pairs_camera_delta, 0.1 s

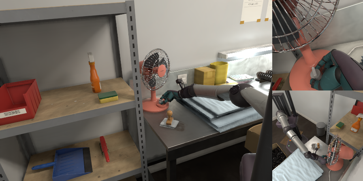R 170 73 1191, -76 63 19, -11 -41 91, 15, tips 15 24 124, 15 64 125, 6 44 72, -10 40 64, -21 40 57. Camera 1382, -8 -92 -38

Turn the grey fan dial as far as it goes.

position x=+0 y=-1 z=+0 rotation rx=+0.0 ry=+0.5 rz=+0.2 grip=-15 thumb thumb_x=+1 thumb_y=+11 thumb_z=-2 index index_x=+1 index_y=-12 index_z=-3 middle middle_x=+0 middle_y=+0 middle_z=-3 ring ring_x=+0 ring_y=+0 ring_z=-3 little little_x=+1 little_y=+1 little_z=-2
